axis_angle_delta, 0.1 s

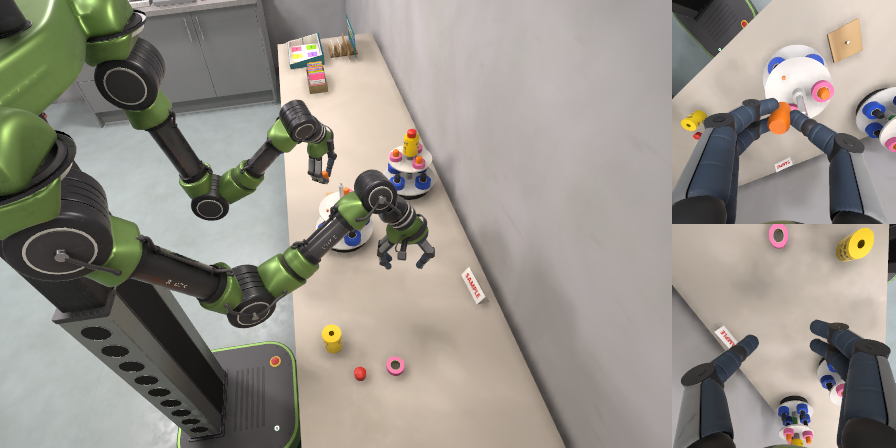R 618 -74 268, -1 0 -100, -96 29 1, 57, tips 0 -37 145, 12 36 146, -12 36 146. L 466 267 282, 3 -4 -100, 64 77 -1, 10, tips 0 12 143, 12 -14 146, -12 -15 146. Base. Camera 438 -641 1044, 3 68 -73, 99 -13 -7

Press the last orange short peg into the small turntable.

right position: 0.0 0.0 0.0; gripper: 5.6; thumb: 0.0 0.0 0.0; index: 0.0 0.0 0.0; middle: 0.0 0.0 0.0
left position: -0.7 0.1 -5.2; rotation: 0.00 0.16 0.99 3.5; gripper: 0.0; thumb: 0.0 -2.9 -1.7; index: 0.0 3.1 -1.8; middle: 0.0 3.1 -1.8
base: 0.0 0.0 0.0
